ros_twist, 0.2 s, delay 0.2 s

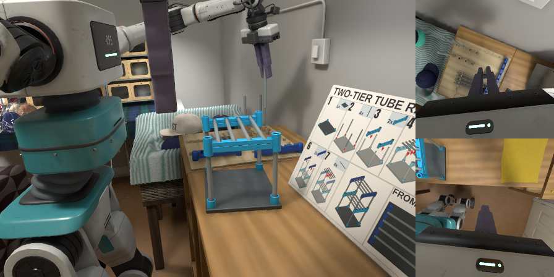R 299 -366 341, 0 -1 -100, 0 -100 1, 0. L 599 334 284, 21 16 -96, 60 -80 0, 11. Base. Camera 333 -706 406, 4 95 -32, 100 -6 -6

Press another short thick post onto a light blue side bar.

right_twist: {linear: {x: 0.000, y: 0.000, z: 0.000}, angular: {x: 0.00, y: 0.00, z: 0.00}}
right_gripper: {position: 0.000}
left_twist: {linear: {x: -0.068, y: -0.206, z: 0.057}, angular: {x: 0.00, y: 0.00, z: 0.00}}
left_gripper: {position: 0.000}
cmd_vel: {linear: {x: 0.000, y: 0.000}, angular: {z: 0.00}}
